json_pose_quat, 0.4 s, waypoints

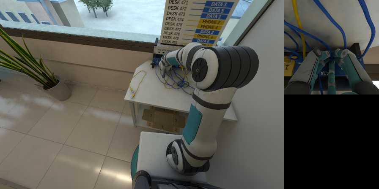R 730 60 73, 66 -8 -74, 67 51 54, 17, tips 0 -13 145, 13 -3 146, 8 11 147, -14 19 145, -12 -4 147. Base. Camera 15 194 616, 58 5 -81, 9 -100 0
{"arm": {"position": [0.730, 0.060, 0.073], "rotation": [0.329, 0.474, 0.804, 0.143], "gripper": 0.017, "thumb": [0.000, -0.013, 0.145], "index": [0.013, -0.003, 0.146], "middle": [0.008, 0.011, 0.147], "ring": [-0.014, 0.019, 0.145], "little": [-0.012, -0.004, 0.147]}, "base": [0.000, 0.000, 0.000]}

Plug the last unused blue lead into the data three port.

{"arm": {"position": [0.743, 0.058, 0.074], "rotation": [0.344, 0.471, 0.799, 0.150], "gripper": 0.002, "thumb": [0.000, -0.003, 0.139], "index": [-0.005, 0.001, 0.135], "middle": [-0.004, -0.005, 0.135], "ring": [-0.005, 0.007, 0.138], "little": [0.007, 0.003, 0.134]}}
